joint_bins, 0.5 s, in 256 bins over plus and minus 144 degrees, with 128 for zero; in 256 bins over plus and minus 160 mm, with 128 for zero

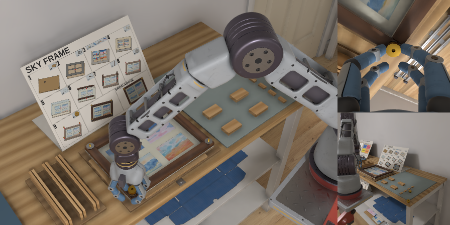R joints -47 44 93 0 43 -157, 697 445 861, 0 0 -100, -91 -42 0, 21, tips 18 -19 147, 18 19 147, -18 16 146, -18 -17 146. Torso joints 403. Base. Camera 155 914 1919, 45 -53 -72, -76 -65 0

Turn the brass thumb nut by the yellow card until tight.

129 129 126 128 129 182 9 128 136 125 128 117 123 128 117 124 128 139 124 128 128 128 128
